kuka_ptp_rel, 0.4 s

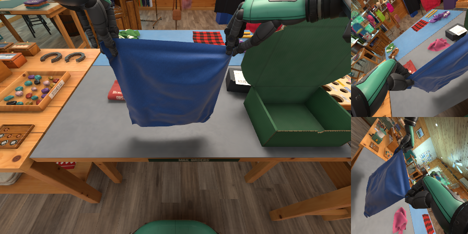R joints 111 74 -84 122 106 -45 -19, 473 -135 341, 37 19 -91, 39 86 34, 0, tips 14 43 124, 19 52 126, 4 50 125, -13 47 122, -28 49 109. L joints 108 57 -73 119 79 -87 60, 472 142 344, 0 -8 -100, -100 7 0, 0, tips 16 -43 125, 23 -51 126, 5 -49 125, -12 -47 122, -28 -49 109. Torso joints 252. Base. Head 0 43. Camera 132 0 501, 65 0 -76, 0 -100 0

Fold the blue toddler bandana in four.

; hold
